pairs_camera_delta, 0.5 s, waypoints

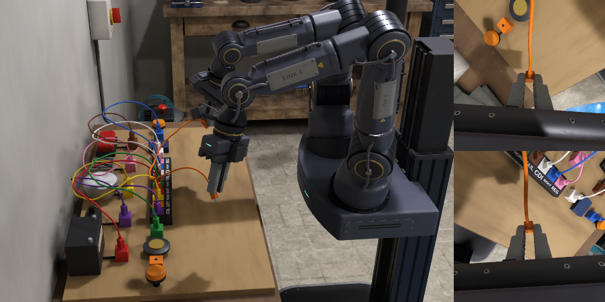R -52 -84 1609, -25 76 60, -71 -57 42, 12. L -25 79 1312, -21 92 32, 63 -12 77, 12. Camera 913, 0 -88 -48

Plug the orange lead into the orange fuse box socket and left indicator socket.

R: position x=-89 y=+83 z=-123 rotation rx=-23.0 ry=+7.5 rz=+22.2 grip=-12 | L: position x=-97 y=+34 z=-35 rotation rx=+20.1 ry=-24.0 rz=+8.6 grip=-12
